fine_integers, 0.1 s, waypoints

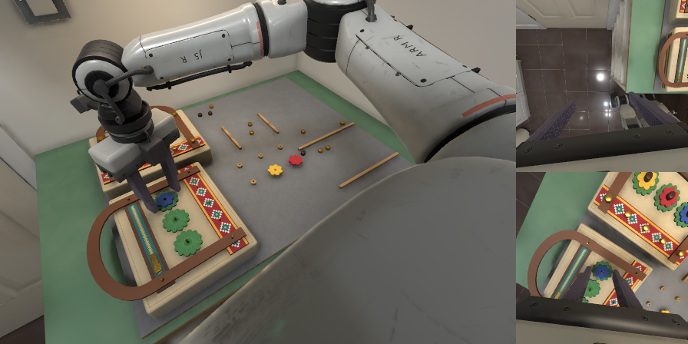R 482 -106 81, 0 1 -100, 29 -96 -1, 52. L 381 300 247, 0 0 -100, 0 -100 0, 128. Base. Head -41 48. Camera 129 -52 489, 50 -44 -75, -66 -75 0
48184,-10636,8098,-31004,-4576,24,5154,38059,29967,24676,-31416,1,6,12800,0,0,0,-7238,8417

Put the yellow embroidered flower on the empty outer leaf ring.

47608,-12797,10098,-31251,-2378,20,5452,38125,29926,24589,-31415,2,3,12800,-9,1,-4,-7063,8319
